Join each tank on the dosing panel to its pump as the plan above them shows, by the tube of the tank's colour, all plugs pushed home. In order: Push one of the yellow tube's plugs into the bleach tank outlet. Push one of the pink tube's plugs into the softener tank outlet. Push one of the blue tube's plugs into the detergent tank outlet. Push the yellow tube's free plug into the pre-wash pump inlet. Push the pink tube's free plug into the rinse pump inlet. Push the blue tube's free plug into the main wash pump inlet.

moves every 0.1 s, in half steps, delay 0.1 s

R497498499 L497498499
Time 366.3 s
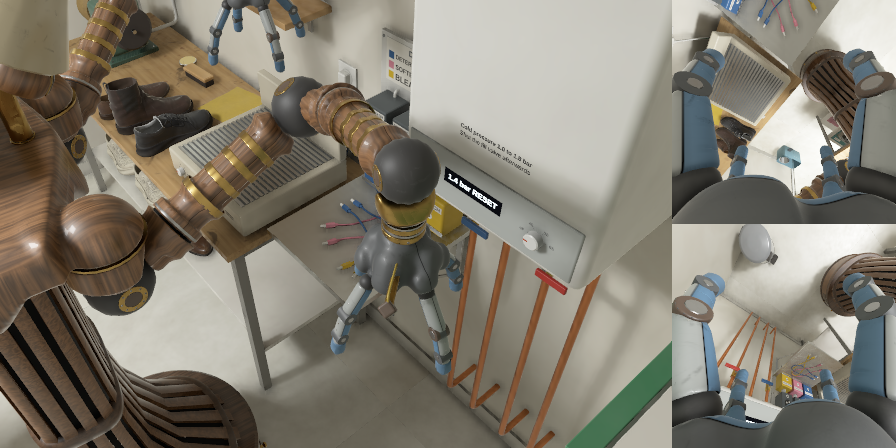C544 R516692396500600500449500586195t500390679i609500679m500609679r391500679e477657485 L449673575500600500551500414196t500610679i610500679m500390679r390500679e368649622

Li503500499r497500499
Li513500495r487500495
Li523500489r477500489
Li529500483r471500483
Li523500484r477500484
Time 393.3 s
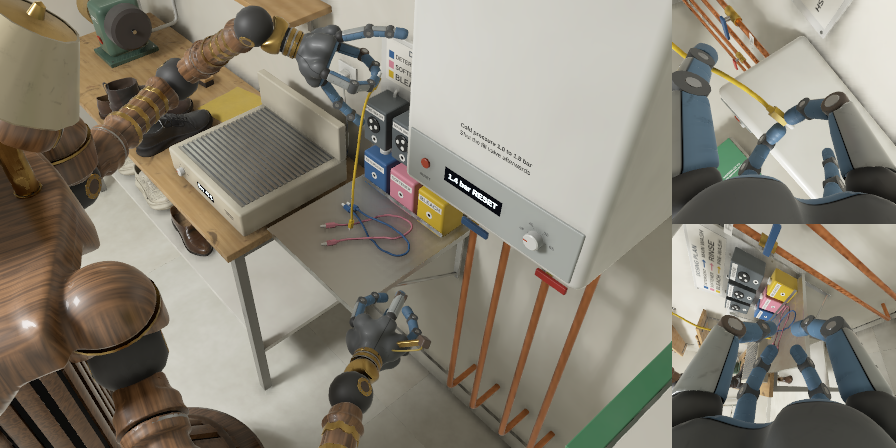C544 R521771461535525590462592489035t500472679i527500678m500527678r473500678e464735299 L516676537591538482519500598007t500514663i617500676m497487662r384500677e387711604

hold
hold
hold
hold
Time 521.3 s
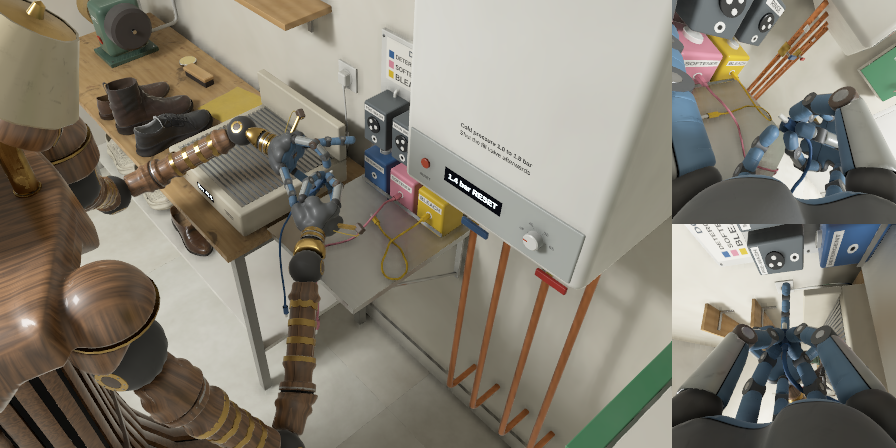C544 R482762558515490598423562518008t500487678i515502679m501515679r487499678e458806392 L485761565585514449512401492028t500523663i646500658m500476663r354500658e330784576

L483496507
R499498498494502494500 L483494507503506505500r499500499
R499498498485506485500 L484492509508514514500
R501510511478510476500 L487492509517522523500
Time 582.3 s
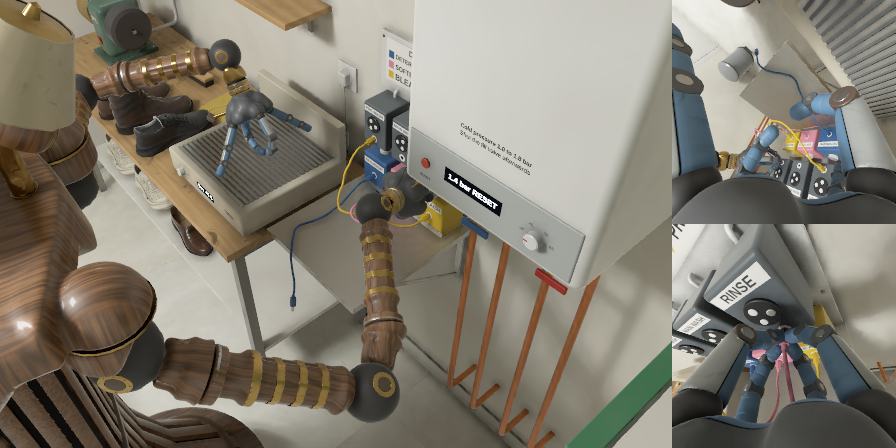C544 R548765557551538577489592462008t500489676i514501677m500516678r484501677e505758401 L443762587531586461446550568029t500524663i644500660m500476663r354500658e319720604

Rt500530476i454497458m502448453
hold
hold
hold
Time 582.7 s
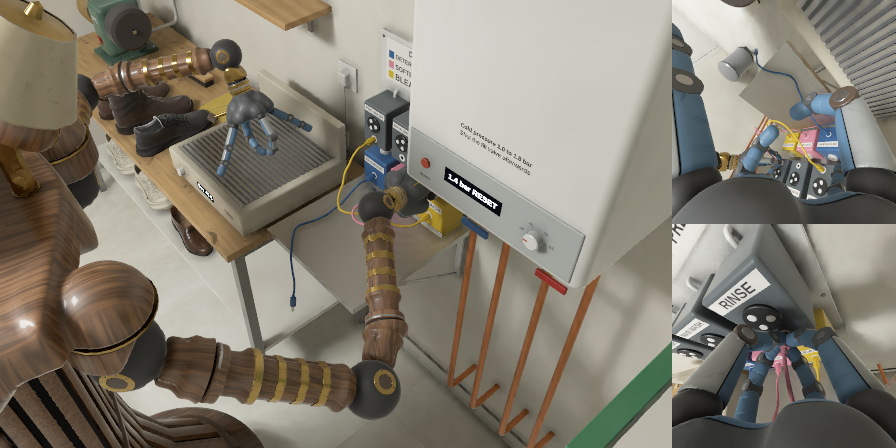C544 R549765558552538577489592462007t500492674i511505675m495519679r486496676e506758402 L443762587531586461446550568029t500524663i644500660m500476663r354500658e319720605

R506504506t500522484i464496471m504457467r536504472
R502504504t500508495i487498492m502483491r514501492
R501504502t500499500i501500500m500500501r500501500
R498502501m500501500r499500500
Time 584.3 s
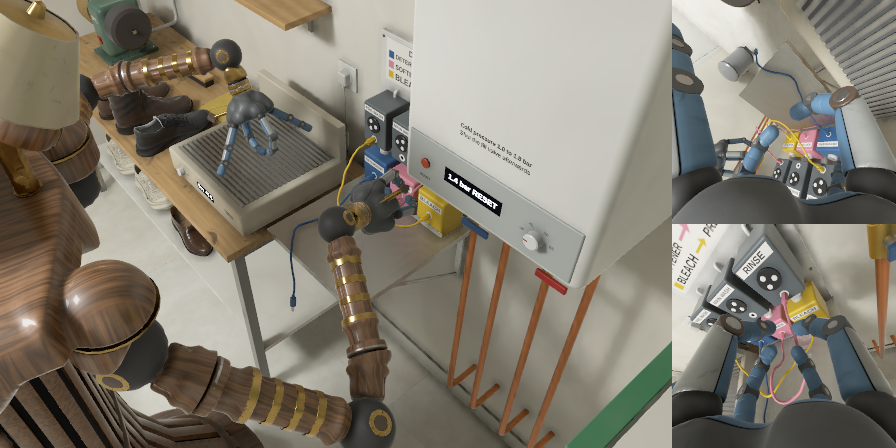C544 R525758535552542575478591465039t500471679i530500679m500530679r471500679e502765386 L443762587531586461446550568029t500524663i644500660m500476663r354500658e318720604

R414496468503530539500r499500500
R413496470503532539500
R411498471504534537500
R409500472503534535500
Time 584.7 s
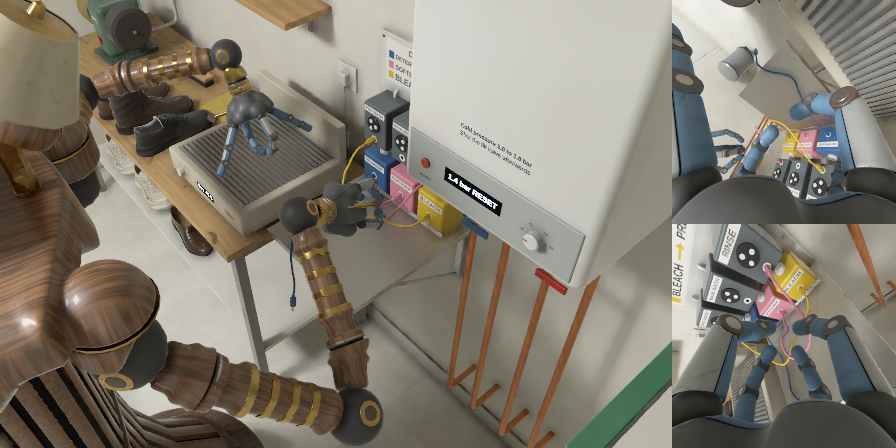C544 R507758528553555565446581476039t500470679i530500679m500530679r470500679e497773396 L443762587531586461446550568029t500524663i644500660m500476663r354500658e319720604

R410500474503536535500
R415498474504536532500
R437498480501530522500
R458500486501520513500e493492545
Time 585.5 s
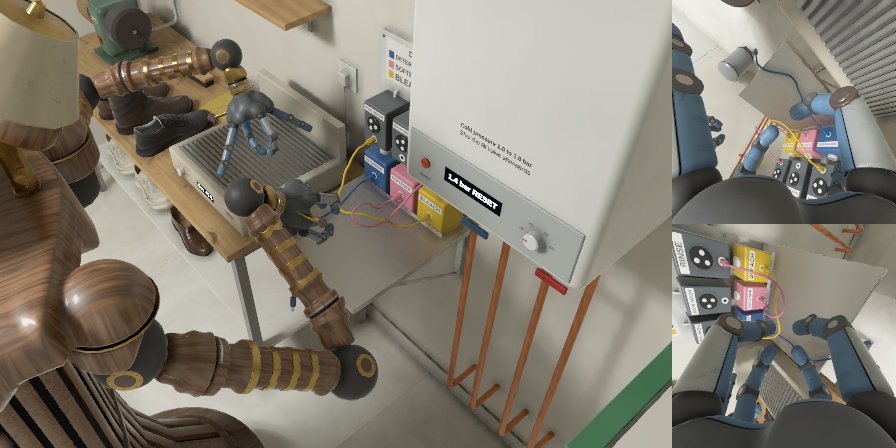C544 R482758521554568549420560505039t500470679i530500679m500530679r470500679e496769418 L443762587531586461446550568029t500524663i644500660m500476663r354500658e319720605

R468500488500514512500e548400517
R458500486501518513500e543388529
R454502487501520515500e534386534
R453502485501522515500e523396538
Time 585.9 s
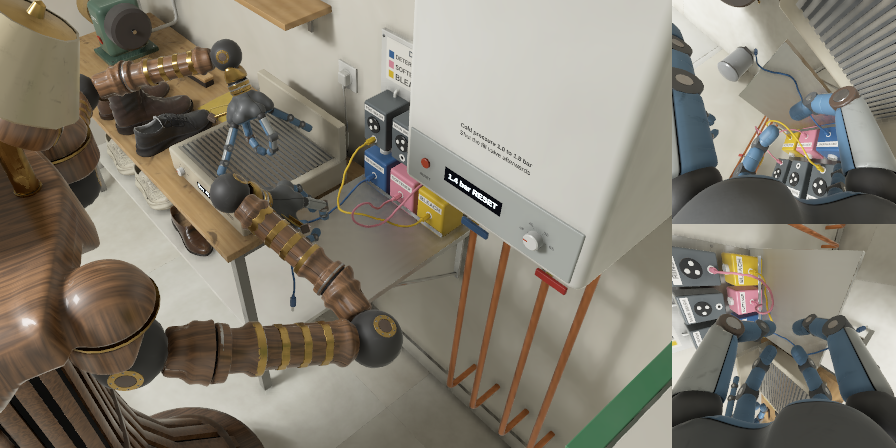C544 R474759518555572543417554516039t500470679i530500679m500530679r470500679e507746421 L443762587531586461446550568029t500524663i644500660m500476663r354500658e319720604

R445508483502528517500e508396552
R432518480503534519500e497396565
R426528481504540520500e481416577
R425540484503544521500e467440582
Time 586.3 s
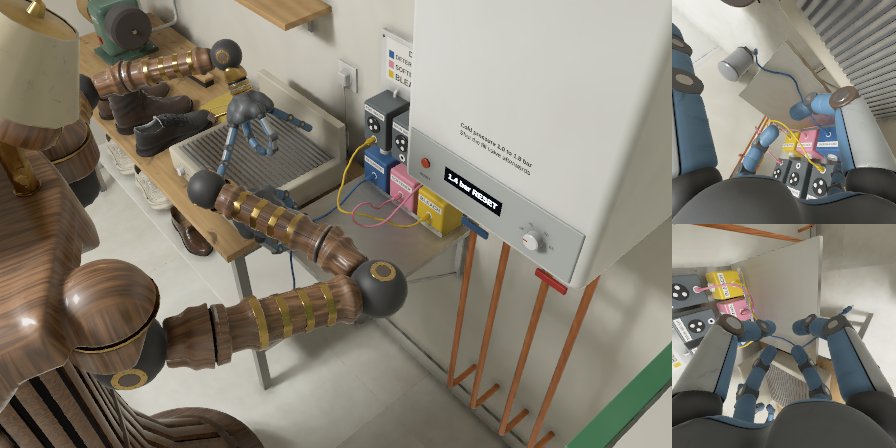C544 R462763515555577533418543537039t500470679i530500679m500530679r470500679e510723433 L443762587531586461446550568029t500524663i644500660m500476663r354500658e319720604

R431556490502546520500e465462577
R440568494502546517500e460470572
R451576497503546514500e461472565
R463580500504548511500e465474556
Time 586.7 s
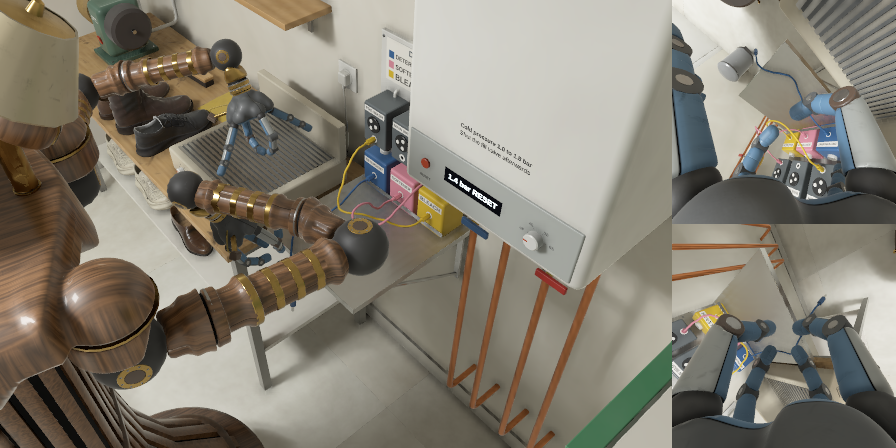C544 R448776513554583516431532565039t500470679i530500679m500530679r470500679e502712450 L443762587531586461446550568029t500524663i644500660m500476663r354500658e319719605

R473582506505548509500e464470554
R482586508504548507500e461474553
R484586509504548507500e456474552
R487586509505548504500e453482551
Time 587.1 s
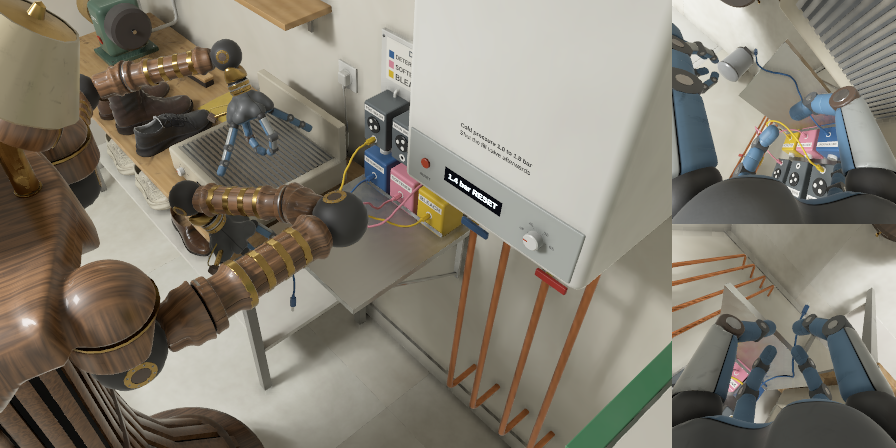C544 R443795514553585499458526587039t500470679i530500679m500530679r470500679e493706463 L443762587531587461446550568029t500524663i644500660m500476663r354500658e319720605

R487588509505548502500e458526544 Le503508501
R485586510504548500500e464564534
R487586509504548495500
R489588509503546494500
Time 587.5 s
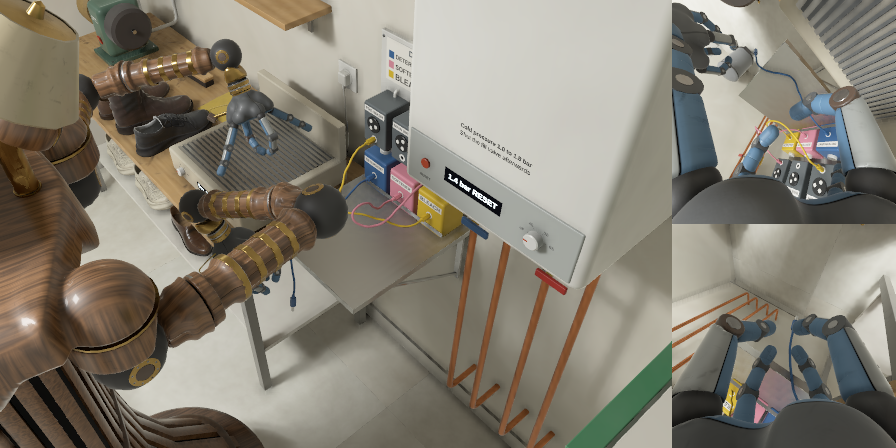C544 R440815516550585482494524597039t500470679i530500679m500530679r470500679e483711473 L443762587531587461446550568029t500524663i644500660m500476663r354500658e319720605

R489576509503540494500
R489560506503532494500e468550516
R494538501503520496500
R497514499
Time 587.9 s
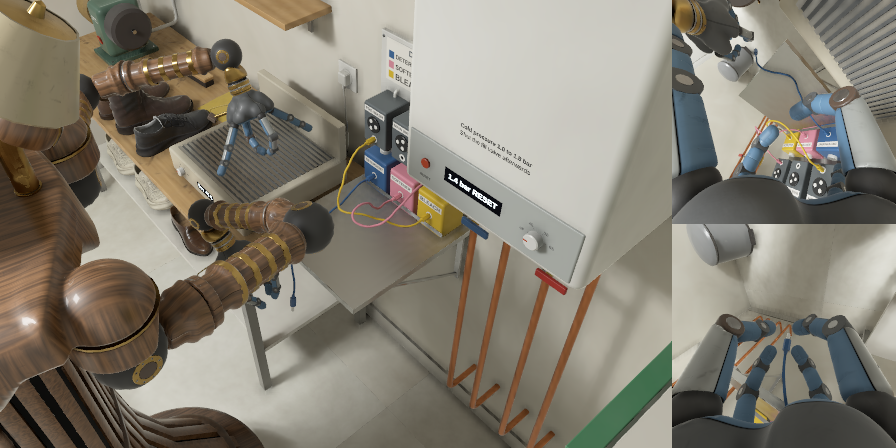C544 R438830518547583469523522595039t500470679i530500679m500530679r470500679e476726477 L443762587531586461446550568029t500524663i644500660m500476663r354500658e319720605

R499500498502500499500
hold
hold
hold
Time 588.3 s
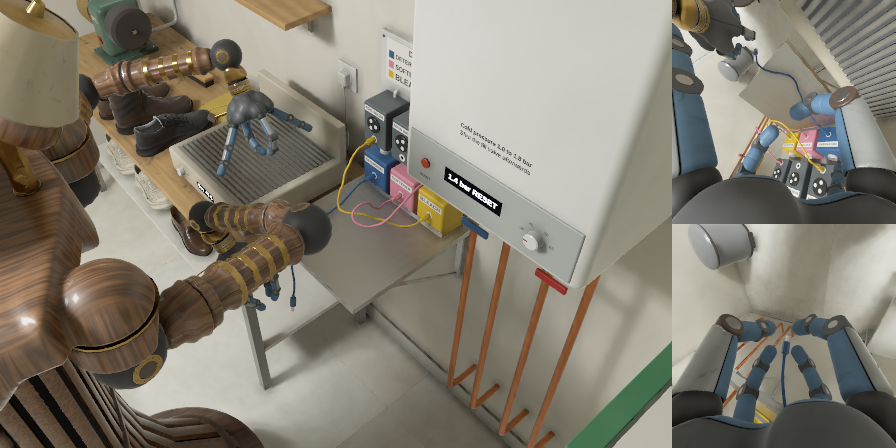C544 R438831518547582469524522595039t500470679i530500679m500530679r470500679e475727478 L443762587531586461446550568029t500524663i644500660m500476663r354500658e319720605

R517504506506504503500
R537510514512510505500
R549514514514514504500
R548514517514514504500e528500476
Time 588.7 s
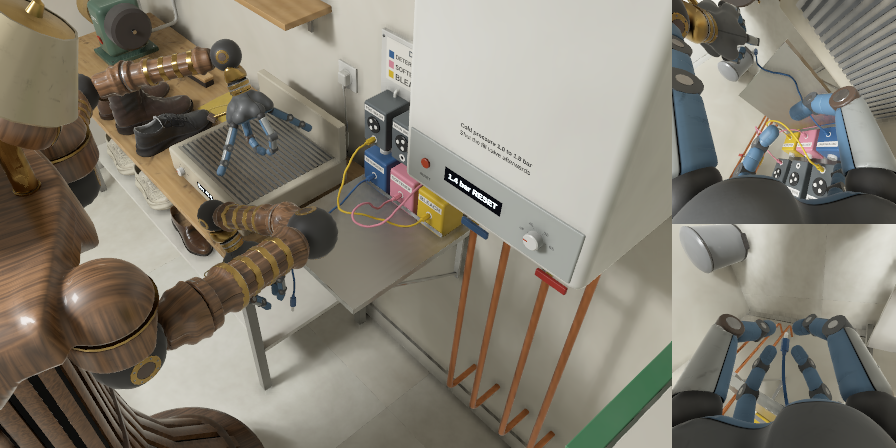C544 R443833520544585471529517594039t500470679i530500679m500530679r470500679e478728475 L443762587531586461446550568029t500524663i644500660m500476663r354500658e319720605

R545514516512510505500
R543516513511508503500
R538518507
R531514503
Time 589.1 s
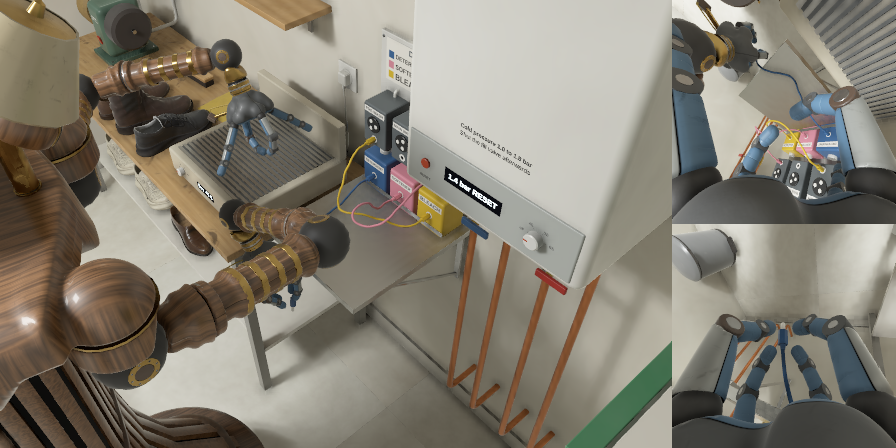C544 R453837524540588475536510593039t500470679i530500679m500530679r470500679e484729470 L443762587531586461446550568029t500524663i644500660m500476663r354500658e319720605

R516508500
hold
R499498498
Rt500503500i497500500m500498500r503500500
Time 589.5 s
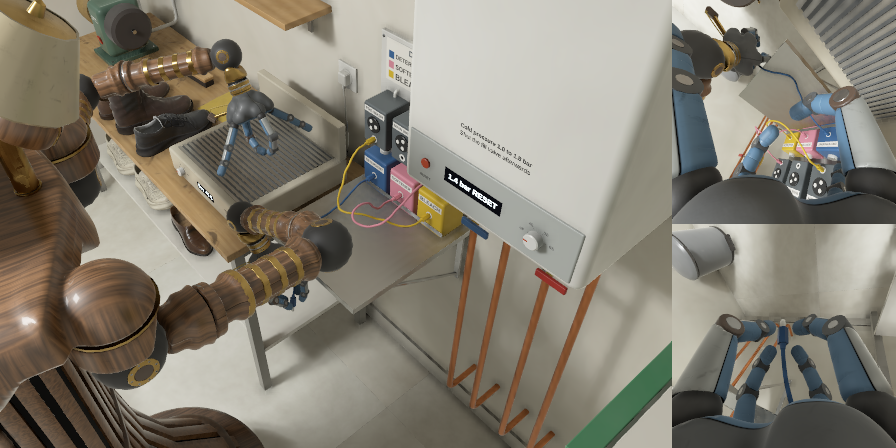C544 R456839524540588475535510593039t500470679i530500679m500530679r470500679e485730468 L443762587531586461446550568029t500524663i644500660m500476663r354500658e319720605

Rt500505500i495500500m500496500r505500500
Rt500505500m500496500r505500500
Rt500505500i495500500m500495500r505500500
Rt500505500i495500500m500495500r505500500
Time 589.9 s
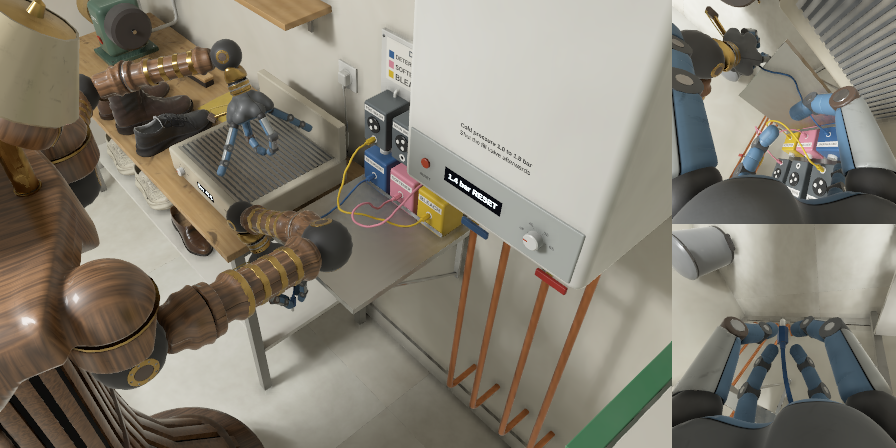C544 R456839524540588475535510593031t500475679i526500679m500526679r475500679e485730468 L443762587531586461446550568029t500524663i644500660m500476663r354500658e319720605

Rt500505500i495500500m500495500r505500500
Rt500505500i494500500m500495500r506500500
Rt500505500i494500500m500495500r506500500
Rt500505500i494500500m500495500r506500500
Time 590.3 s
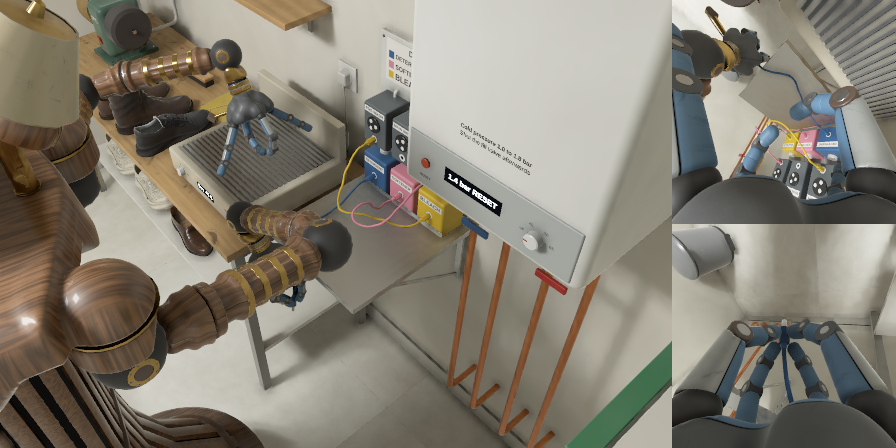C544 R456839524540588475535510593019t500482679i520500679m500521679r481500679e485730468 L443762587531586461446550568029t500524663i644500660m500476663r354500658e319720605

Rt500506500i494500500m500495500r506500500
Rt500501499i498500499m500498499r502500499
Rt500514491i479499487m500479487r521500487
Rt500527481i462499470m500462471r538500470
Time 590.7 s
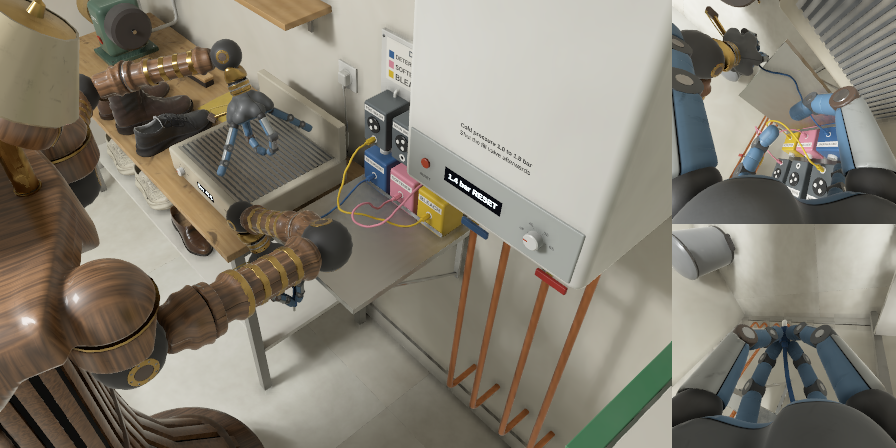C544 R456839524540588475535510593015t500484680i517501680m500518680r484500680e485730468 L443762587531586461446550568029t500524663i644500660m500476663r354500658e319720605

Rt500535473i452499456m500452458r547501457
Rm500454460
Ri454497458r545503460
hold
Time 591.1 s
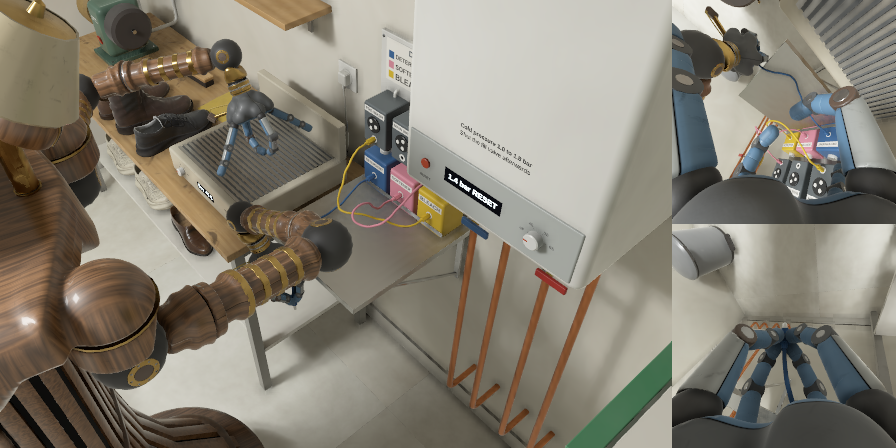C544 R456839524540588475535510593009t500487678i514502678m500515677r487498677e485730468 L443762587531586461446550568029t500524663i644500660m500476663r354500658e319720605

Rt500532475
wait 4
Ri454495459m501455461r545504460
hold
hold
hold
R487482498i454495458r545505460
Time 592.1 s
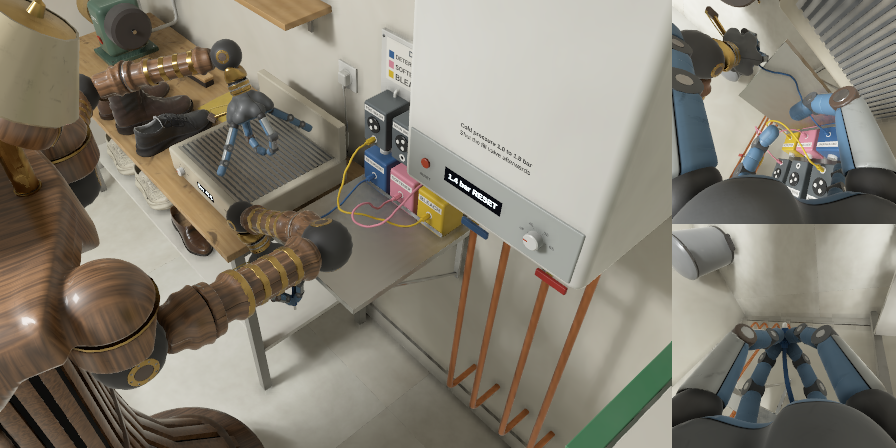C544 R456839524540588475535510593009t500487678i514502678m500515677r487498677e485730468 L443762587531586461446550568029t500524663i644500660m500476663r354500658e319720605

R476464497e496480509
R471452498e495474512
R475448496i454498458m500455460r545502459e499474507
R484444495498492501500e505468502
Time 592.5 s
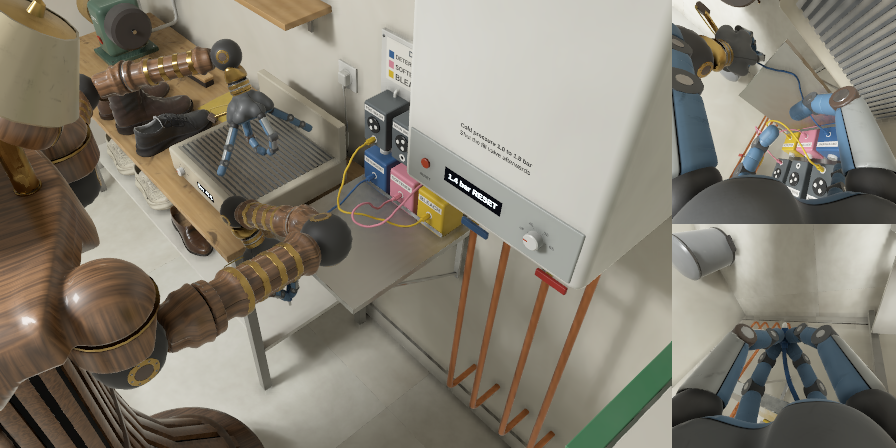C544 R452832524540588476535510593009t500487677i514502678m500515677r487498677e485726469 L443762587531586461446550568029t500524663i644500660m500476663r354500658e319720605

R493444495499482503500e511462496
R502444495499470503500e516458491
R506444494497462504500e518454488
R509442495496460502500e519450485
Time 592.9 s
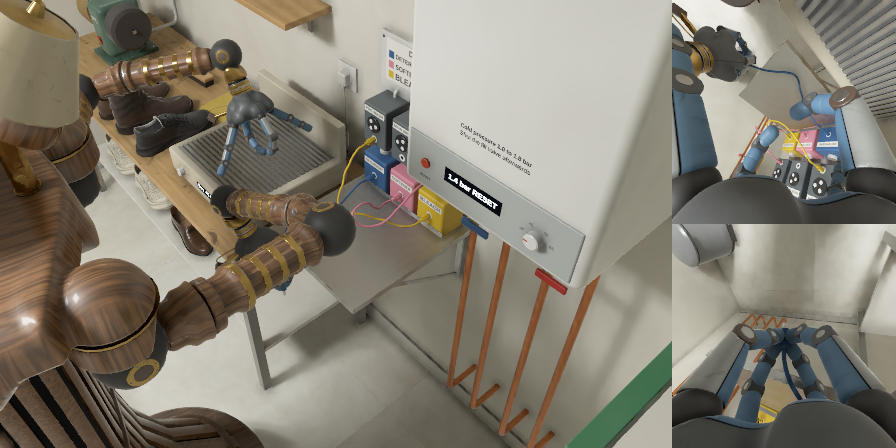C544 R450821524541589481522511597009t500487677i514503678m499515677r487498677e488717468 L443762587531586461446550568029t500524663i644500660m500476663r354500658e319720605

R511442494497458499500e518450483
R511444494497458499500e518448483
R511446494496458497500e515446482
R513446495495460496500e514448481
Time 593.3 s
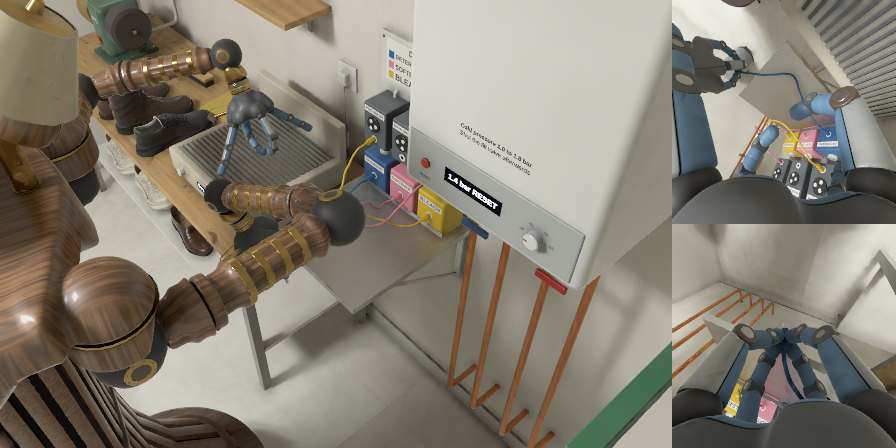C544 R452808524545589493490513599009t500487677i514503678m499515677r487498677e492706464 L443762587531586461446550568029t500524663i644500660m500476663r354500658e319719604

R515444499495460496500e513450479
R519444501494460494500e513444477
R523446504495460491500e509444479
R522452506495460491500e506450481
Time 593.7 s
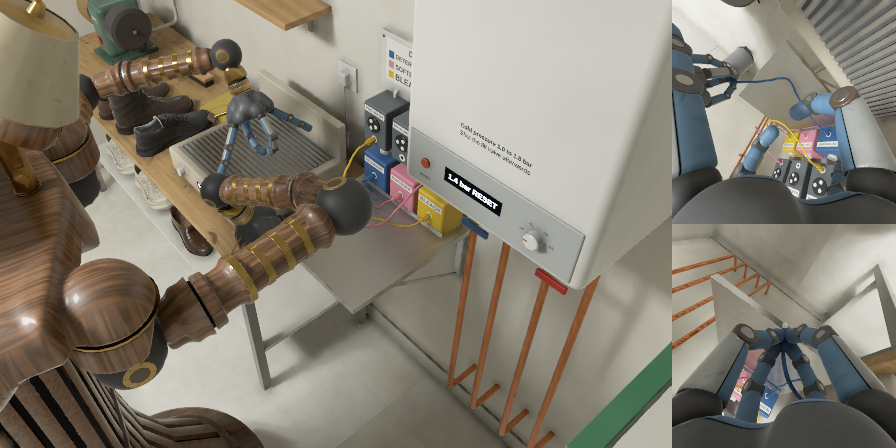C544 R456796524548587505461517590009t500487677i514503678m499515677r487498677e495693459 L443762587531586461446550568029t500524663i644500660m500476663r354500658e319720605

R525452509494460489500
R528456514494460489500
R531458515495460487500
R533460518494460485500e500454479
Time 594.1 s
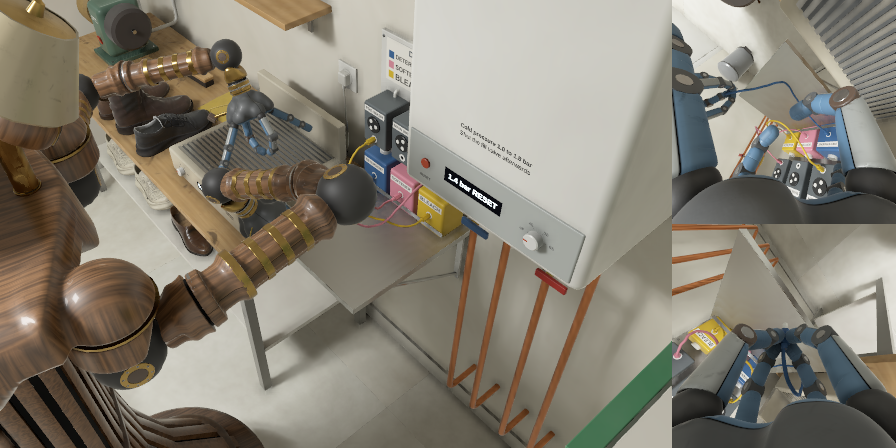C544 R461787527551585515439524576009t500487677i514503678m499515677r487498677e497682454 L443762587531586461446550568029t500524663i644500660m500476663r354500658e319720604

R534462520494462485500e501454477
R534464520494462485500e505476477
R537468521493462483500e517502472
R538470523494464481500e516500475
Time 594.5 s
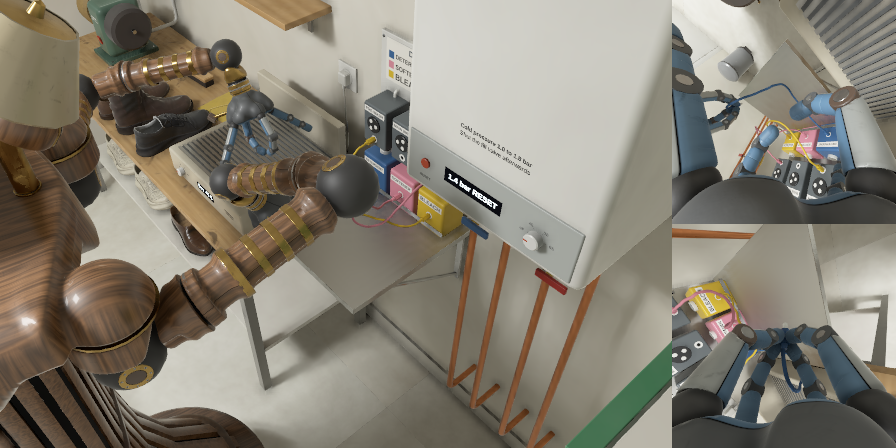C544 R470778532554579528421536550009t500487677i514503678m499515677r487498677e498674448 L443762587531586461446550568029t500524663i644500660m500476663r354500658e319720604

R539472524494464481500e514502476
R538472527493464479500e518508474
R540476526494466476500e513504479
R540478528494466476500e514512481
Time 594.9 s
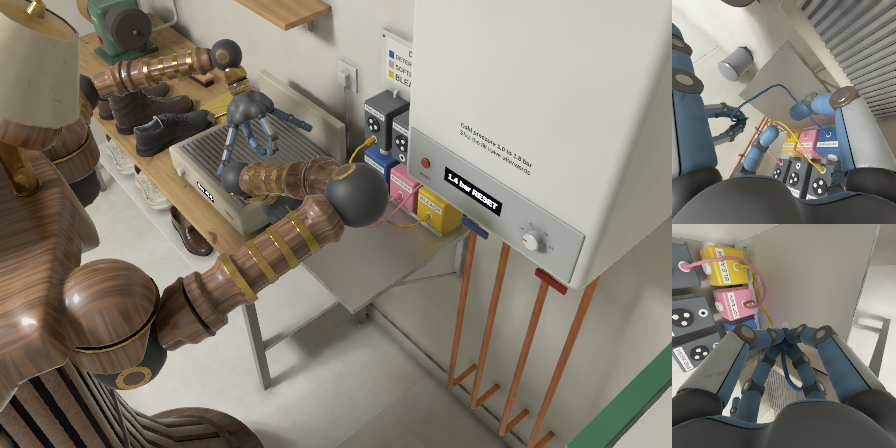C544 R478772539556573538417551525009t500487677i514503678m499515677r487498677e501674442 L443762587531586461446550568029t500524663i644500660m500476663r354500658e319720604

R539478529493466474500e514510481
R539478529493468474500
R540478528493468474500e506498485
R540478526492470473500e513512482
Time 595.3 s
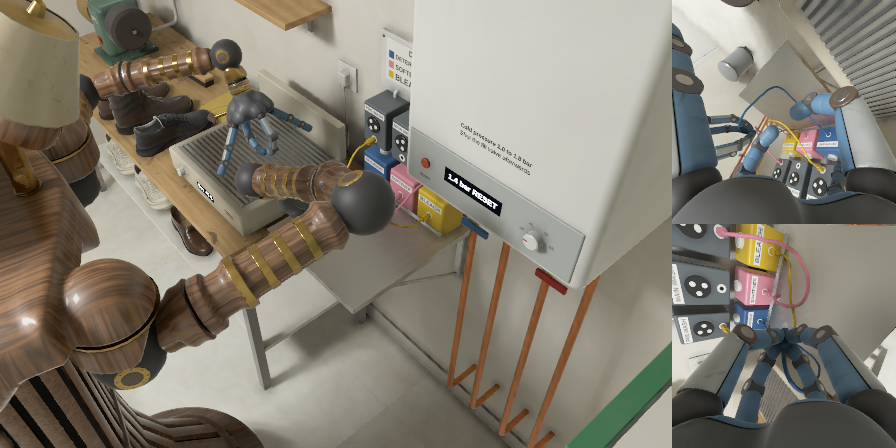C544 R488767546558565548425566500009t500487677i514503678m499515677r487498677e503674439 L443762587531586461446550568029t500524663i644500660m500476663r354500658e319720604

R540482526493470470500
R541484530493470470500e503500494
R541486530493472470500e510516490
R543490529492474468500e508516493
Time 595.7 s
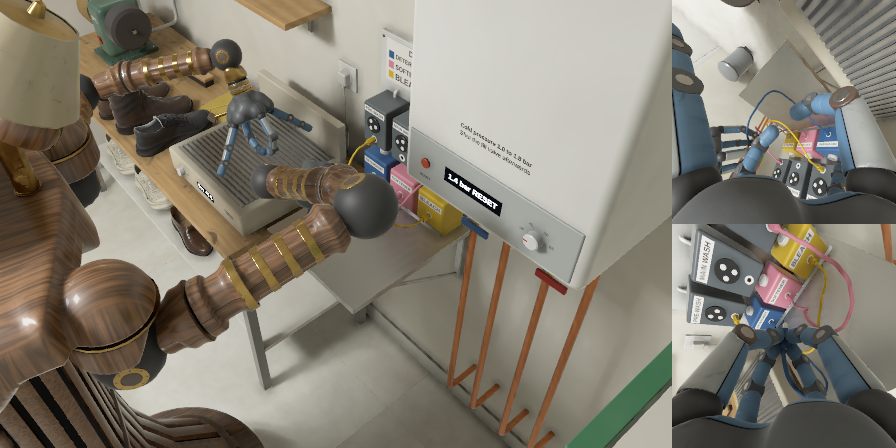C544 R497763554560556557444580480009t500487677i514503678m499515677r487498677e504673436 L443762587531586461446550568029t500524663i644500660m500476663r354500658e319720604

R543494529492476468500e501508502
R540496531492476468500e507524501
R541498530491476466500e509528500
R544504530492478465500
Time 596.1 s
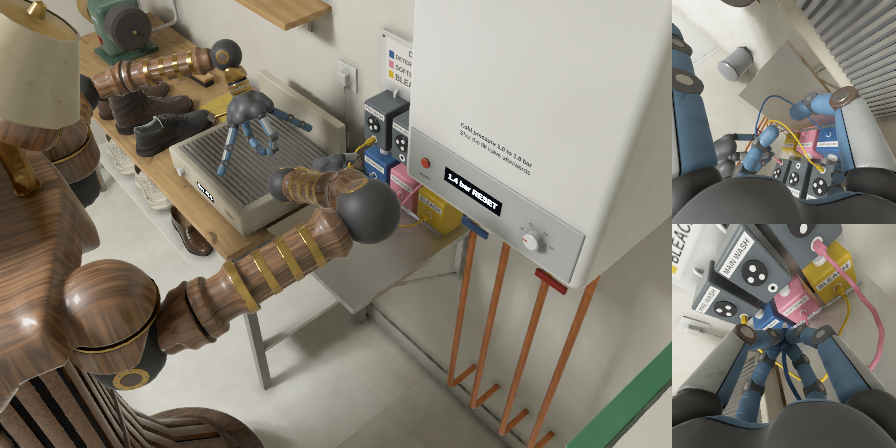C544 R506761561560546565470589465009t500487677i514503678m499515677r487498677e506676435 L443762587531586461446550568029t500524663i644500660m500476663r354500658e319720605

R542508531492480465500
R540512531494484472500
R539512529496488480500
R535512526499494489500
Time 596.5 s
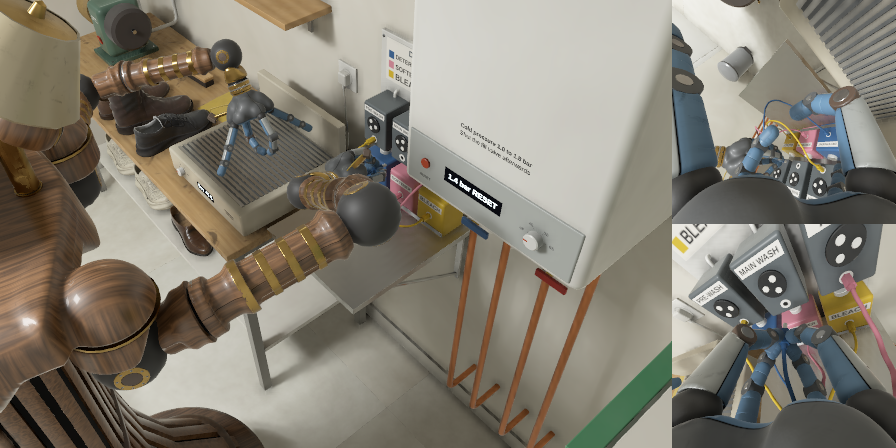C544 R516763569561536571498590456008t500487677i514503678m499515677r487498677e505679437 L443762587531586461446550568029t500524663i644500660m500476663r354500658e319720604

R530512522
R517508511
hold
hold
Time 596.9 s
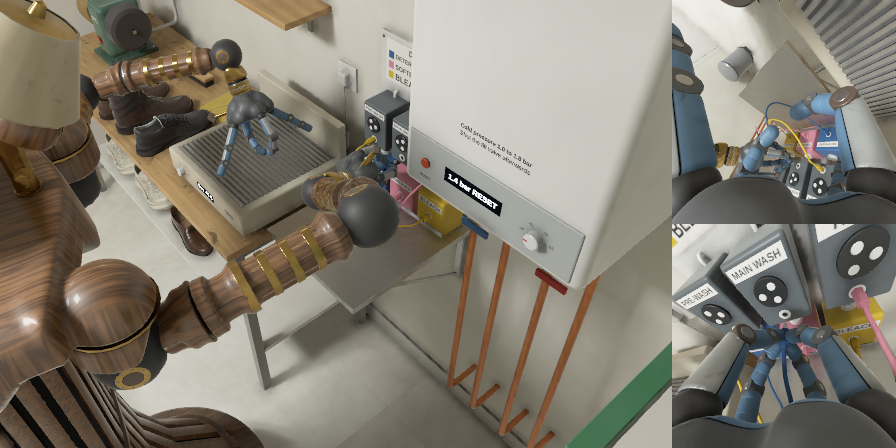C544 R523765574560534572504589455008t500487677i514503678m499515677r487498677e505683440 L443762587531586461446550568029t500524663i644500660m500476663r354500658e319720604

hold
hold
R507500505502500499500t500534473i452496456m502453458r547503456
R513500511503502496500t500534472i452496455m502452457r548503455
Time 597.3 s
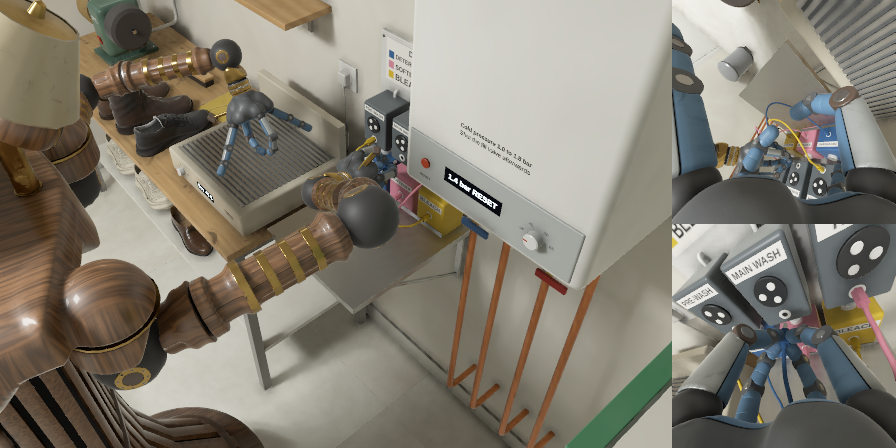C544 R523765574560534572504589455008t500487677i514503678m499515677r487498677e505683440 L443762587531586461446550568029t500524663i644500660m500476663r354500658e319720604

R514500513503504496500
R511500512504502498500
R513498511
R514496508
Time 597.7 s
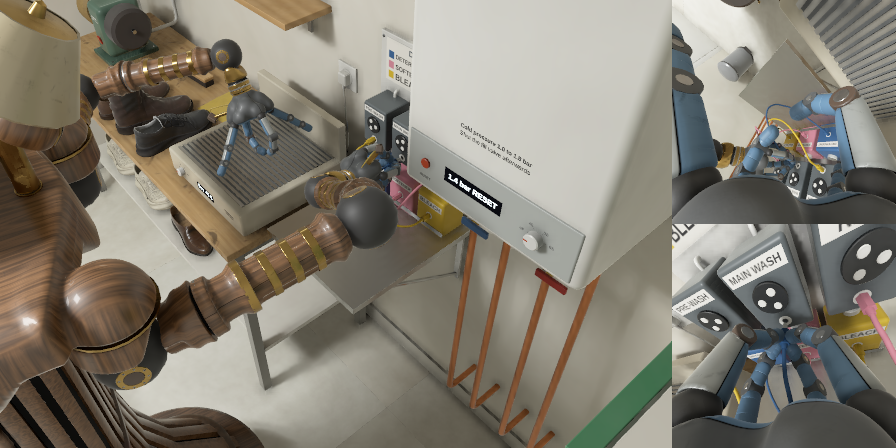C544 R526766577562531572505590457008t500487677i514503678m499515677r487498677e505686442 L443762587531586461446550568029t500524663i644500660m500476663r354500658e319720604

R514496508e493502516
R514498508e492504518
R517498511e497512511
R518498513e497512511
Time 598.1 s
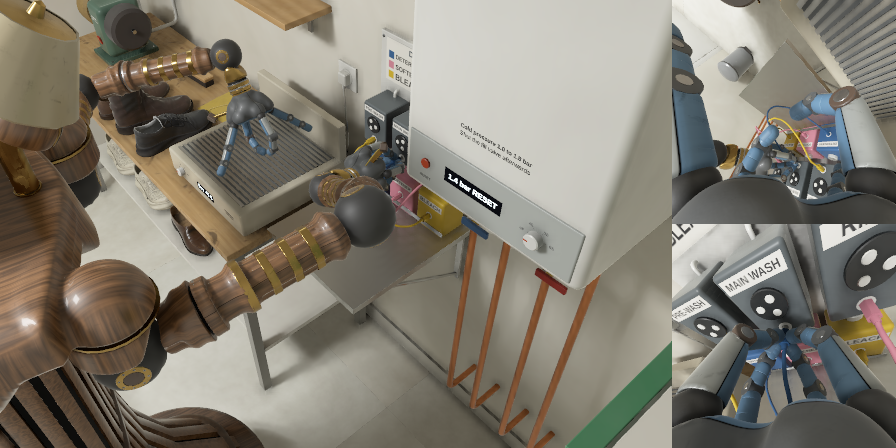C544 R528765579562531572505590457008t500487677i514503678m499515677r487498677e504686443 L443762587531587461446550568029t500524663i644500660m500476663r354500658e319720604

R521498513
R525498516
R519498514
R516498512
